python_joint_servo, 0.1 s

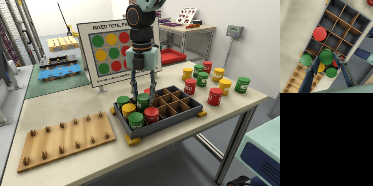R joints -41 31 -14 108 10 43 67, 433 238 109, -1 0 -100, -70 -71 1, 52. Torso joints 375. Base. Camera -17 454 436, 77 -35 -53, -43 -90 -4
arm.servo_j([-0.722, 0.533, -0.236, 1.882, 0.173, 0.753, 1.168])
arm.gripper.move(0.052)
torso.move(0.375)
base.move(0.000, 0.000, 0.000)

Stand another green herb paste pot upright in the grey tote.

arm.servo_j([-0.717, 0.554, -0.230, 1.889, 0.180, 0.723, 1.161])
arm.gripper.move(0.044)
